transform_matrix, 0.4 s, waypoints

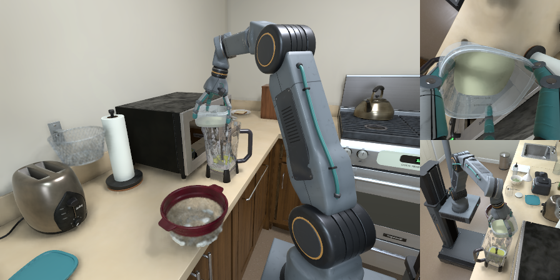R 500 -320 306, 26 4 -97, 95 15 26, 133, tips 0 -76 147, 64 37 146, -64 34 147. Camera 102 412 511, 45 -82 -35, -88 -47 -4
matrix: -0.160 0.953 0.256 0.500 0.987 0.154 0.045 -0.320 0.003 0.260 -0.966 0.306; gripper: 0.133; thumb: 0.000 -0.076 0.147; index: 0.064 0.037 0.146; middle: -0.064 0.034 0.147

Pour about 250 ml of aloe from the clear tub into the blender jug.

matrix: -0.160 0.953 0.256 0.500 0.987 0.153 0.045 -0.314 0.004 0.259 -0.966 0.309; gripper: 0.118; thumb: 0.000 -0.057 0.151; index: 0.034 0.020 0.149; middle: -0.034 0.019 0.148
